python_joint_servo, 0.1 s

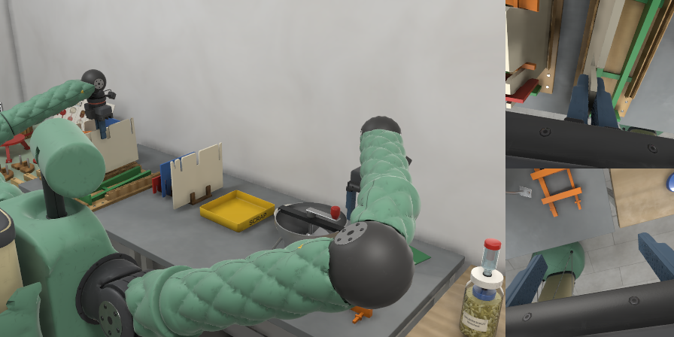R joints -7 119 22 116 -58 89 -147, 579 -459 1118, 0 0 -100, 0 -100 0, 110. L joints 129 84 -112 91 -86 103 9, 648 756 1025, 4 0 -100, 4 -100 0, 6. Torso joints 497. Base. Camera -448 -1043 1736, 67 63 -39, 68 -73 -1
right.servo_j([-0.118, 2.076, 0.390, 2.024, -1.015, 1.555, -2.561])
right.gripper.move(0.110)
left.servo_j([2.252, 1.459, -1.963, 1.587, -1.504, 1.806, 0.164])
left.gripper.move(0.006)
torso.move(0.497)
base.move(0.000, 0.000, 0.000)

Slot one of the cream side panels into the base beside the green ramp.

left.servo_j([2.243, 1.464, -1.963, 1.593, -1.508, 1.792, 0.165])
left.gripper.move(0.000)
